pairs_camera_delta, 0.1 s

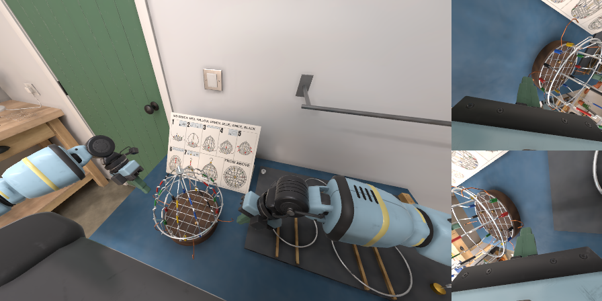R 50 222 482, -48 57 67, 82 55 12, 0. L -301 148 570, 48 76 44, 82 -21 -53, 0. Base. Head 18 40. Camera 581, 0 -77 -64

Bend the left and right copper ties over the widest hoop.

R: position x=-5 y=+21 z=+22 rotation rx=-0.1 ry=-0.2 rz=-0.2 grip=+1 | L: position x=+3 y=+25 z=+18 rotation rx=+0.0 ry=-0.4 rz=-0.4 grip=+1 | base forward=+0 left=+0 turn_left=+0.0 | head pan=+0.1 tilt=+0.0
